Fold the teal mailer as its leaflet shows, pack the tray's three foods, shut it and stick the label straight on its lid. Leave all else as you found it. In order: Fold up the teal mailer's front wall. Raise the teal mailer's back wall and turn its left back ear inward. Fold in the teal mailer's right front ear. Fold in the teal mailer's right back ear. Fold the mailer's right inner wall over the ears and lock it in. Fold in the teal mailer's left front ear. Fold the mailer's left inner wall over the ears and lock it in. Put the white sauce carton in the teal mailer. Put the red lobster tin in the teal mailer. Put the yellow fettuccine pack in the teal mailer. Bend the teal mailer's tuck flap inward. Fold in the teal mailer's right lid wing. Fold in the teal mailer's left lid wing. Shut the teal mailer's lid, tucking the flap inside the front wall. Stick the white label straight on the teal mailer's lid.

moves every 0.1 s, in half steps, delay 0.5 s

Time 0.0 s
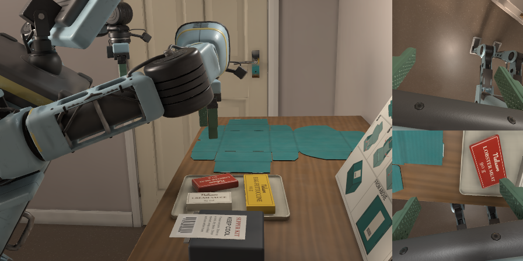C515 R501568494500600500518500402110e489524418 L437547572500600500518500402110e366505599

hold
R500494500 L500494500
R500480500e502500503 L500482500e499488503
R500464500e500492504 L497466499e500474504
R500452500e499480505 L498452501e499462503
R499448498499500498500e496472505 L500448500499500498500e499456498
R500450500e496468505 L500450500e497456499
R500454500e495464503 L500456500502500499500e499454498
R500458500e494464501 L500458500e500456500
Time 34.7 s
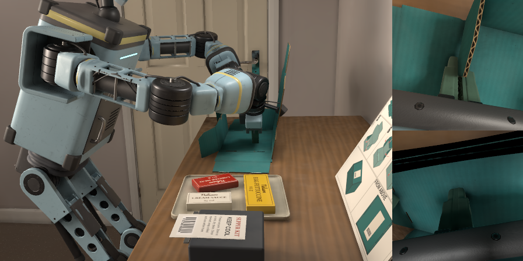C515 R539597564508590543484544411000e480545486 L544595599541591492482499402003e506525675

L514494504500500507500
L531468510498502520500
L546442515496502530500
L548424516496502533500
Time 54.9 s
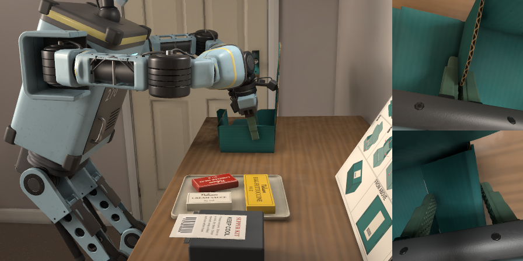C515 R538586547521598505484508402063e481530482 L546595598541591491482499402003e506523675

R500532479496500505500
R498530473
R499526475
R501516486499500503500
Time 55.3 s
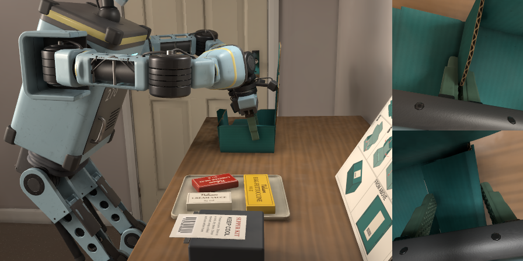C515 R538587547520598502483506402060e482530483 L546595598541591491482499402003e506523675

R503508494
hold
R504504500
R504504500500500500460
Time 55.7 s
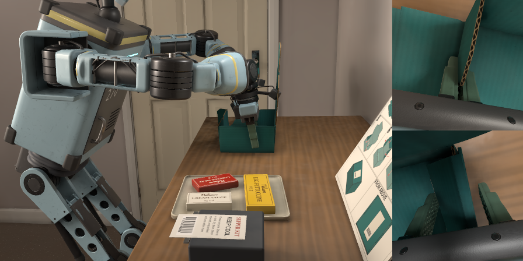C515 R537593543516599497482500402057e481532483 L546595598541591491482499402003e506523675

R504504500500500500460
R503502498500500500460
R503502494498502501460
R502502487498502501470
hold
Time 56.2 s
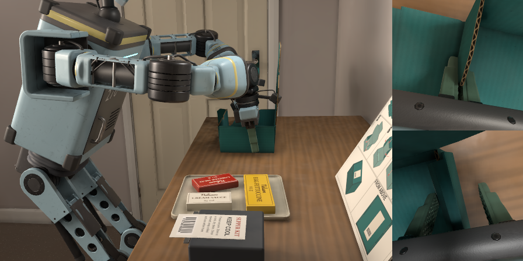C515 R537595541515599497482500402057e481532482 L546595598541591491482499402003e506523675

hold
hold
hold
R505506504496500486497
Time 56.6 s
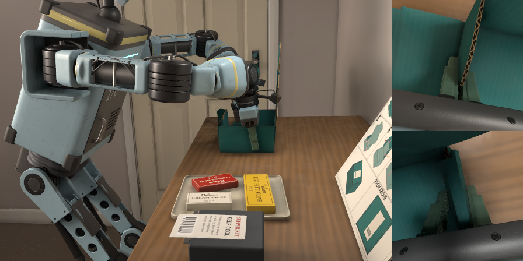C515 R537595542516599499482501402023e481533482 L546595598541591491482499402003e506523674

R506504503494500473500
R505504504494500466500
R501506506494500466506
R499514505496498472500
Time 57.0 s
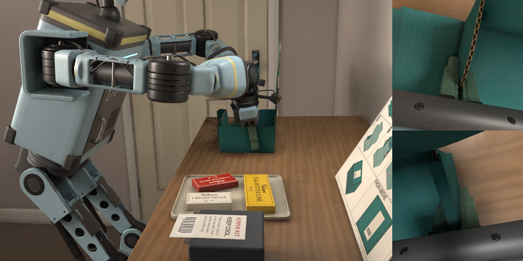C515 R537595540516599497482500402009e480532481 L546595598541591491482499402003e506523674

R497522506497498483500
R497536506
R495546507
R495548507
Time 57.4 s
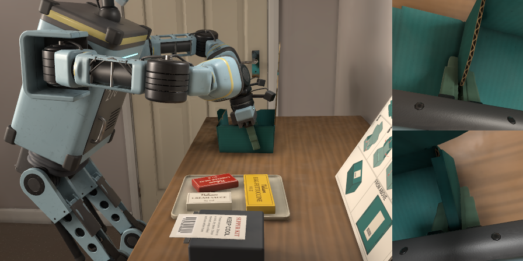C515 R538594540530595494481500402010e479532479 L546595598541591491481499402003e506523675

hold
hold
hold
hold
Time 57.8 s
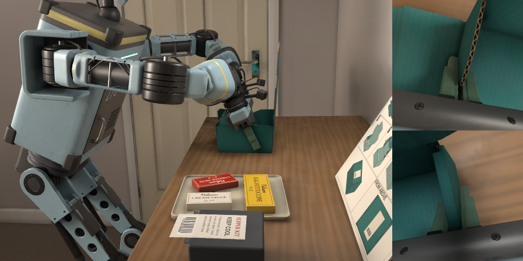C515 R538594540541591492480500402010e478533478 L546595598541591491481499402003e506523675

hold
hold
R497540506499496491490 L501512506504498502538
R497534506 L502496503500500504500e500488500
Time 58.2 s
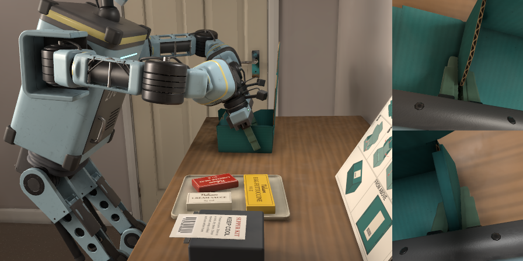C515 R538595540540591492480500402010e478533478 L546595598541591491481499402003e506523675

R497526506e499504498 L503480498491504508500
R496522505e497504499 L504468486476510511500
R498520504 L502464483471514514500
L503466482470514513500
R498520501 L501474474474512511500
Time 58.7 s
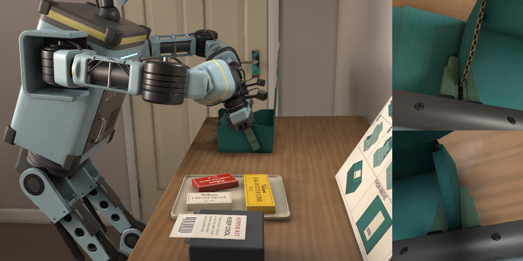C515 R538595540540591492480500402010e478533478 L546595598541591491481499402003e506523675

L502480464480510509500
L506490450488506503500
L512496440494502497500
L522502439497500490500
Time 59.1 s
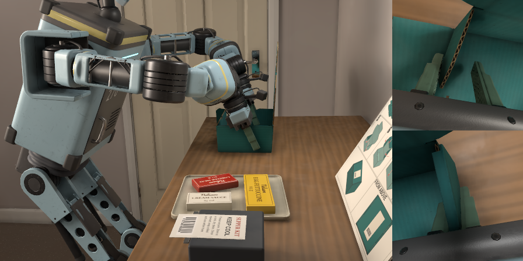C515 R537595541540591493482500402009e478532477 L546589596533591476476484404041e504521680

R498520501498500492500 L531504445496500486500
L523504468498500489500
L510502490
hold
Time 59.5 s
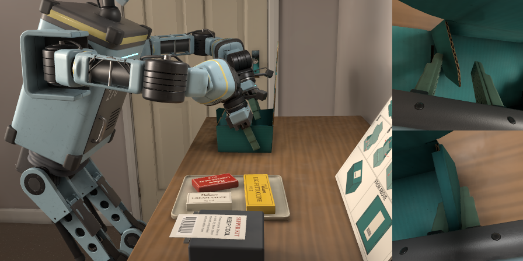C515 R537595541540591493482500402009e478532477 L547584589526588460470468410041e503523681

hold
L497462506500500500460e498476508
L488424511e491452521
R499520503 L469426527500500507500
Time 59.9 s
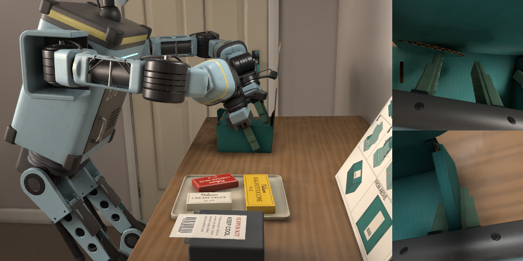C515 R537595540540592492481500402009e478532478 L551584578532585459468469411041e507524672

L452454544501502518500
L436484565502502524500
L427498577504500528500
L422506580504500530500e460500574
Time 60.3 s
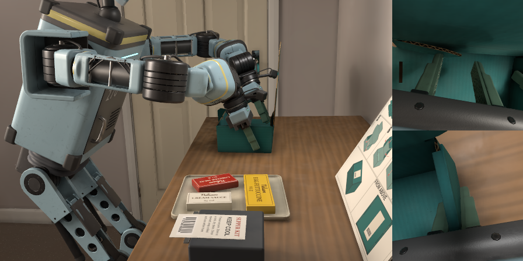C515 R537595540540592492481500402009e478532477 L551581578532585459468469411036e507522672

L419508579504502530500e456500572
L417510571503502526500
L416514562503500521500
L423532542502500515500
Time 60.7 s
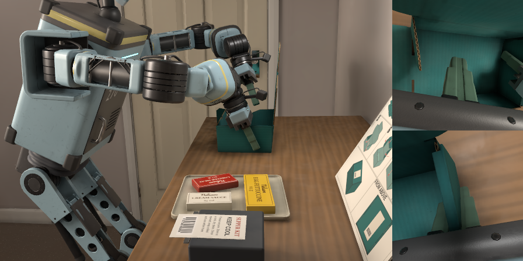C515 R537595541540592493482500402009e478532478 L541570587523588459470466411000e502516682

L436554525
L462572518
L488578516500500500500e492526509
L516564520495500491500
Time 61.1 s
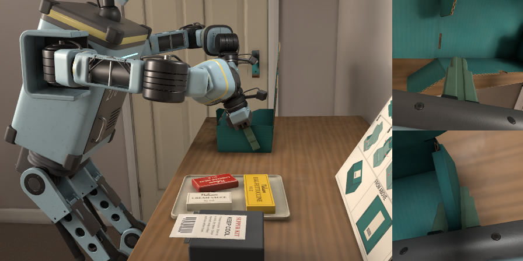C515 R537595541540592493482500402009e478532478 L524571603505592461477463410000e493517697

L538542529491502484500
L557516527490502483500
L568502518492500486500
L570496501
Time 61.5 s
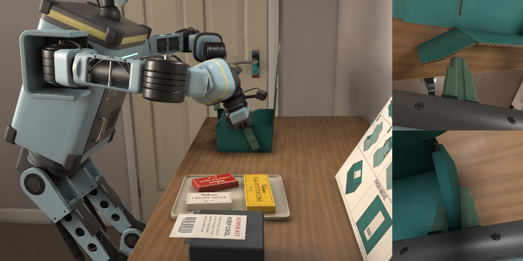C515 R537595541539592493482500402009e478532478 L511581610500592462479462410000e487522704

L566496483498500501500
L557496462501500506500
L546496448503500512500e554492438
L528498437504500519500
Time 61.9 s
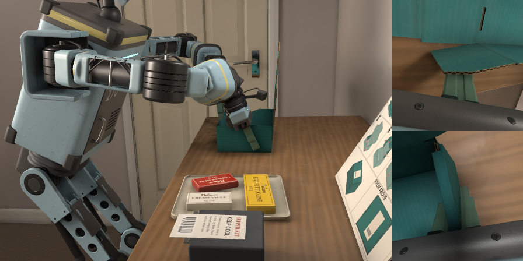C515 R537595541539592493482500402009e478532477 L517590615507590457475460412000e483526708

L512498433506500522500
L491502433510498525500
L476502438512498525500
L457502446517500525500e534490432
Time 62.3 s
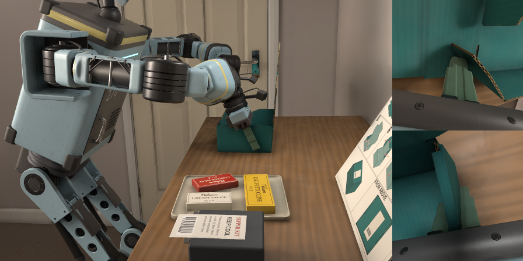C515 R537595541539592493481500402009e478532478 L531589612508589455475458413000e489527703

L449504456516502520500e525488444
L464502474510500513500
L489502493503500505500
hold
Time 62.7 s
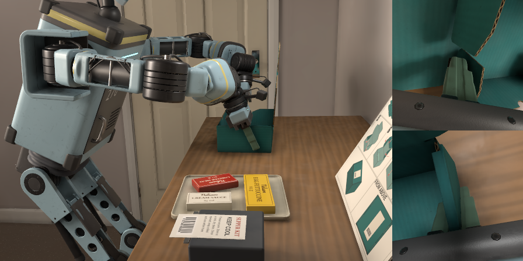C515 R537595541539592493482500402009e478532478 L534588599493591459482459411000e500526687

hold
hold
hold
L497500499
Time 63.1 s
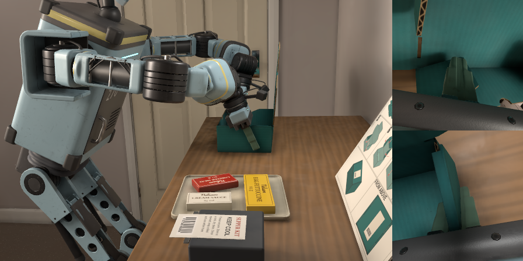C515 R537595541539592493482500402009e478532478 L525589589479593469487466407000e505524676

L497498499
L497498499
hold
hold
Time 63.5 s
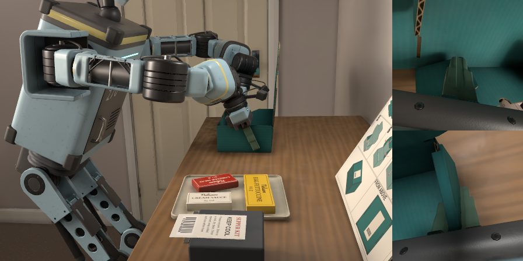C515 R537595541539592493482500402009e478532478 L525589589479593469487466407000e505524676

hold
L506454499
L512410500
L521404513499500498500e492454514
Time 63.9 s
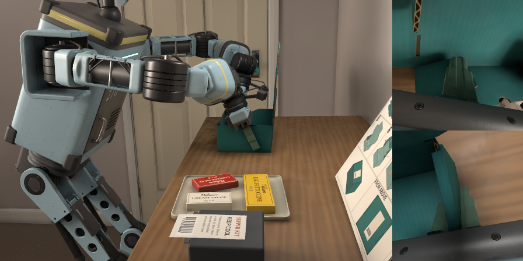C515 R537595541539592493482500402009e478532478 L524589589479593469487466407000e505524676

L528428532499498494500e488464523
L543456558496498489500e478478545
L552476578495498484500
L558488591493498481500
L557492594493498481500
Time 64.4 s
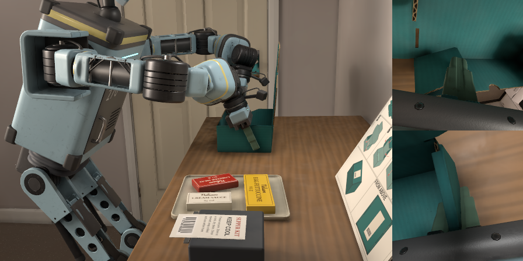C515 R537595541539592493482500402009e478532478 L525579589479593469487466407000e505520676

L555500595493498483500
L552508594490498487500
L543520595489500493500e464516546
R501520497498502489500 L538526594487502498500
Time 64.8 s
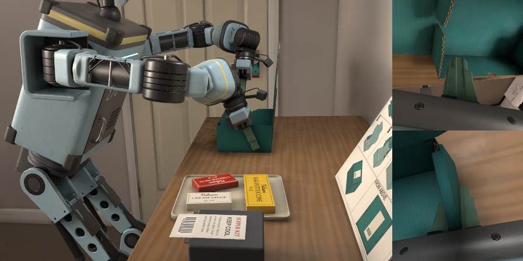C515 R537595541539592493482501402009e478532478 L533568601487593466485465408000e501515685

R501520497512502489500 L534532591486500499500
R501520497524502486500 L532542588488500500500
R501520497520502486500 L525556571492502498500
L517570550495502499500
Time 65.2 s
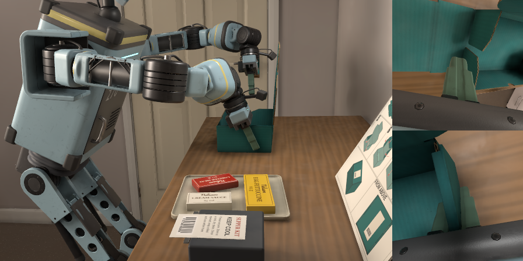C515 R537595541539592493482500402009e478532478 L545567621499592460482461410000e492519699

L509578523
L501576497e508520493
L496558472
L495536459
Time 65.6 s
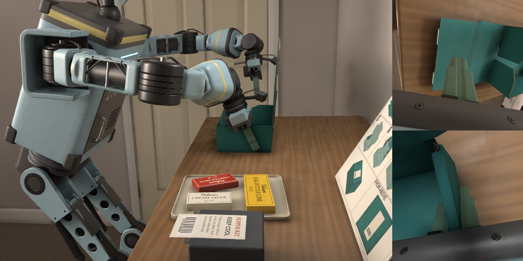C515 R537595541541591502482510402009e475533473 L553574641500587451481452414000e486524706

L498518469
hold
L500502500
hold
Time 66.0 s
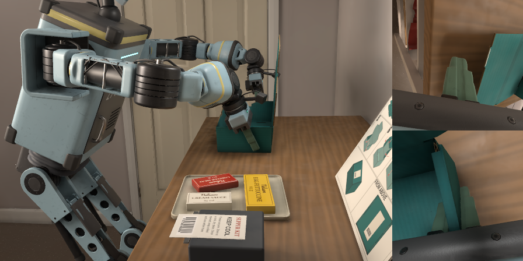C515 R537595541541591505482513403009e474533472 L555590647500586449480450416000e485530706

L500500496
L499496478
L496488456497500499500
L492474447495500499500
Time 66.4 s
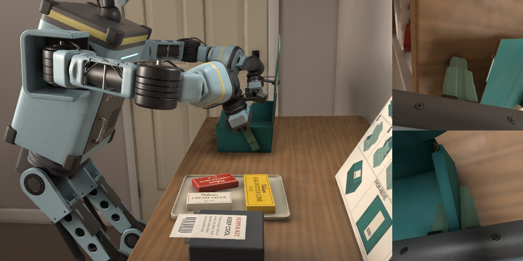C515 R537595541541591505482514403009e474534472 L554594641501586449480450416000e487531704

R501520502497500490500 L493460444492500498500
R501522502483500494500 L494450441486502496500
R502520503470500496500 L491444436480504498500e506488494
R501520502476500495500 L490446432477504500500
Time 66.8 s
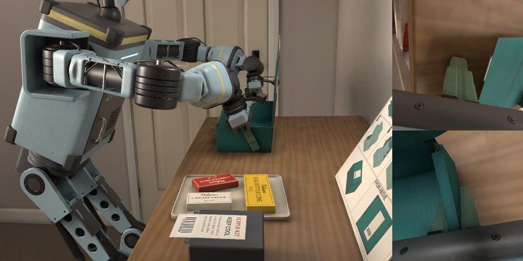C515 R537595541541591505482514403009e474534472 L553594640501586449480450416000e487531704

L492450431474504499500
L494472453481502499500
hold
hold
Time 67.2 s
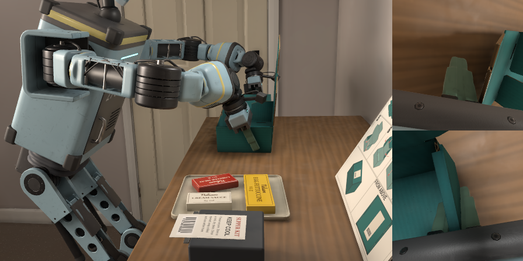C515 R537595541541591502482510402009e476533474 L552586628502582443478445419000e488530703

hold
hold
L505522509494502501540
L509536511489502502540
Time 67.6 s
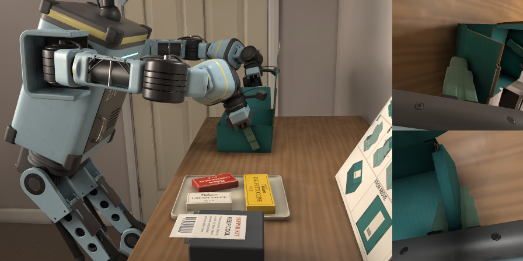C515 R537595541539592493482501402009e478532477 L550576615501572431476433430000e489530702

L500524488486502504540
L488496456485504502540
L480482442491502501531
L480476442499500498500e515484487
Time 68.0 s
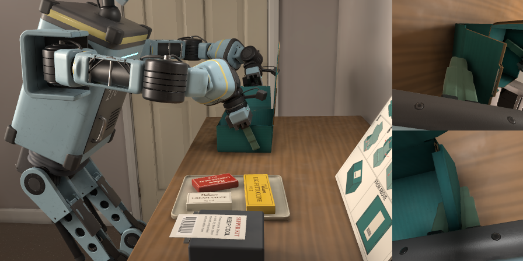C515 R537595541539592493482501402009e478532477 L549576615501572430476433430000e489530702

L486478448509498495500
L491482452517498493500
L491490452524496493500
L491500452531496494500
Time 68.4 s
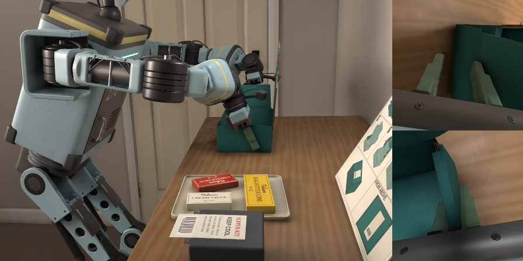C515 R537595541539592493482500402009e478532477 L549580612499565424476426437046e489535701

L494510462535494493500
L499514475537492492500e529450453
L503518485537492492500
L504520491537492492500
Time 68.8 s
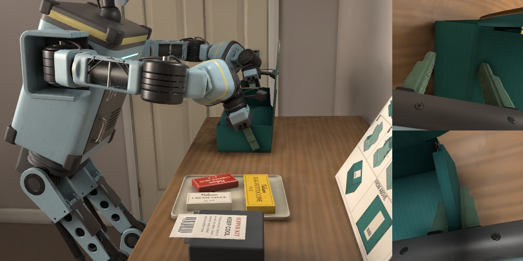C515 R537595541540592496483503402009e477532476 L546575602502569427475430433060e493530698

L506524494538492494500
L504528495536492495500
L504530495536492495500
L503530498535492496500e519478433
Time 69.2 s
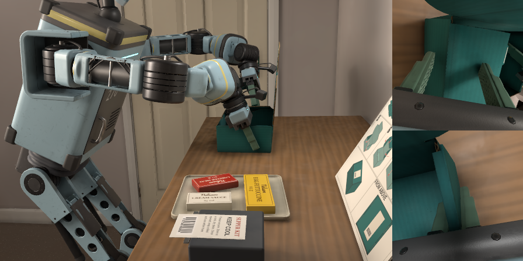C515 R537595541540592493482500402009e478532477 L544576595509584446475449417062e499521689

L503518498522494499500
hold
hold
hold
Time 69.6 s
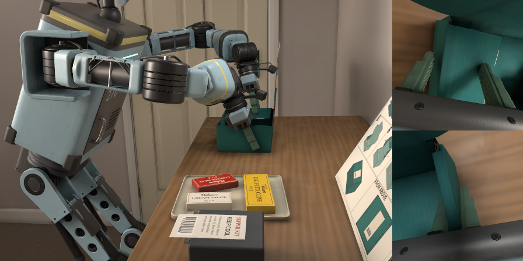C515 R537595541540592493482500402009e478532477 L545581593515595471478475406062e504514677

L504516507510498501493
L505526513519498501500
L506530518514498501500
L505528520
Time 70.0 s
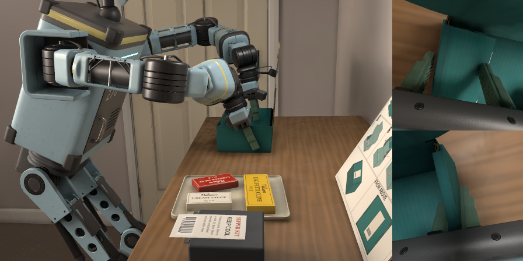C515 R537595541540592493482500402009e478532478 L545584592517598488482491402063e507511668

L505528525501500502500
L504524523501500502500
L504516514
hold
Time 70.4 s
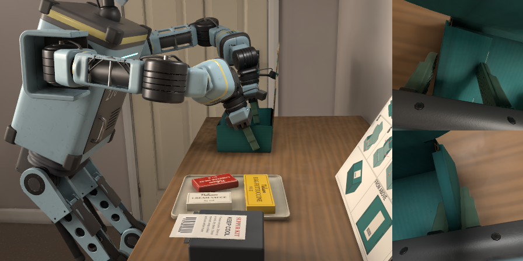C515 R537595541540592493482500402009e478532477 L545587594517598494483497402056e508511665

hold
L501504502503500501500
hold
hold
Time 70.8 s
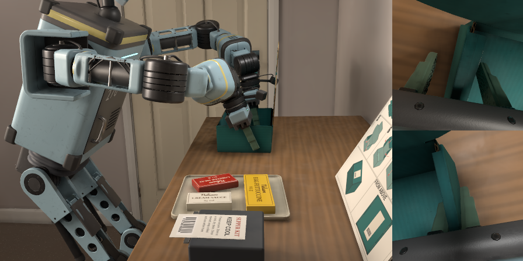C515 R537595541540592493482500402009e478532477 L546592598516599496483499401056e508514667

L503502501500500500460
L503502501500500500460
L504502502500500500460
L505502509503500501460
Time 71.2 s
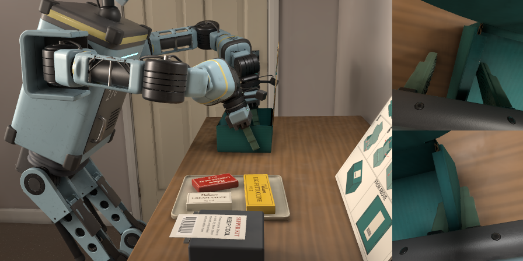C515 R537595541540592493482500402009e478532477 L546593599516599497483500401056e508514667

L508502514504498500471
hold
L505504504
hold
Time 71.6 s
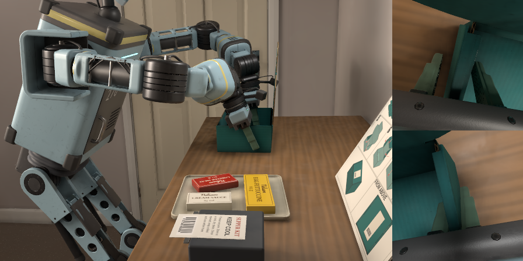C515 R537595542540592493482501402009e478532478 L546593598515599496483498402035e508515667

hold
L503504498499500487497
L503504498497500471500
L502504499496500465500e494488517
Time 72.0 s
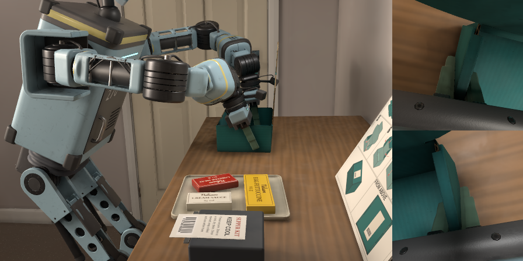C515 R537595542540592493482500402009e479532478 L546592599515599496483499401009e507515668

L501506497494500466506
L498512497496502472500
L496520498496502481500
L495530496
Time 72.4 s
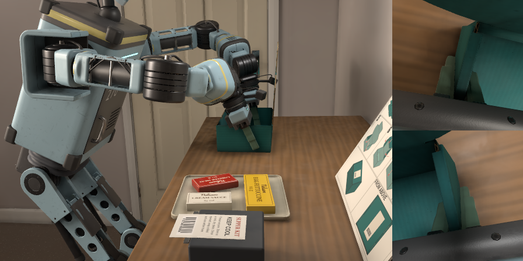C515 R537595542540592493482500402009e479532478 L546592599521598496483500402009e507514668

L494540497e504514491
L494542497e504514491
Le503520498
hold
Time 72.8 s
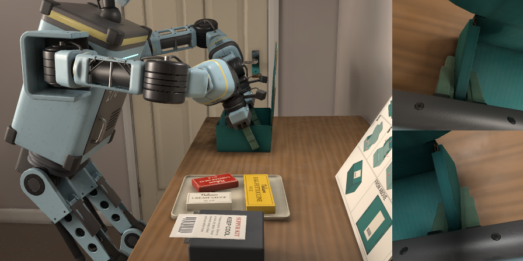C515 R537595542540592494484501401009e478532477 L547593599541591493484500401010e506513672

hold
hold
R502492492498504492540 L496510498500504493540
R500460493498504492540 L495480499
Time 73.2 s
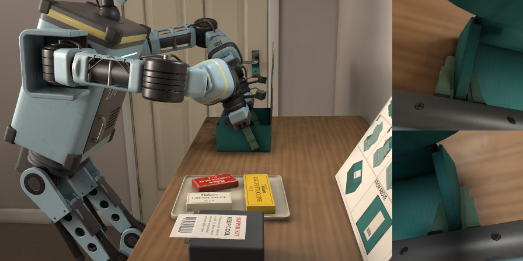C515 R537595542540592494483501401009e478532478 L547593599541591493484499401010e506512671

R499426494497502490540 L497446499
R487410501499500494540 L495418499498500492500e487452517
R469416490500500500533e494474494 L484410509e481446523
R455428475500500504500e474456467 L476412518498500501500e471452538
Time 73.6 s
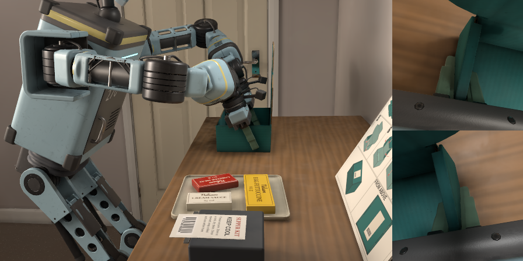C515 R537595542540592494483501401009e478532478 L547593599540591493484499401011e506513671

R446450450503498510500 L467424540495502512500e463464560
R444470431503496512500 L458438563491504521500
R448494414502494515500 L453448578490504527500
R459504406502496515500 L452454585489504529500
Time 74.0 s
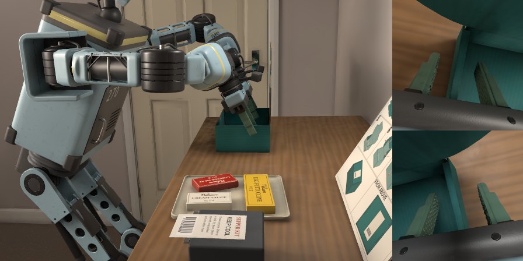C515 R535579541543590492482500402062e477526475 L545581600543590493483500401050e504508673

R467512399502496515500 L452454585489504529500
R468514396502496515500 L454458580490504527500
R468514396500496516500 L472472551496502516500
R469514395500496516500 L489492518
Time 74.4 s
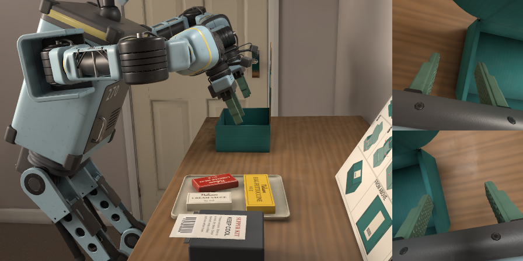C515 R523570529537593494485500401073e469519465 L537565610534593488482494402050e497500686

R471514394502496515500
R471514394502496515500
R469514398502496515500 L501502502
R469514398501496513500e449500483 L501502502498500501500
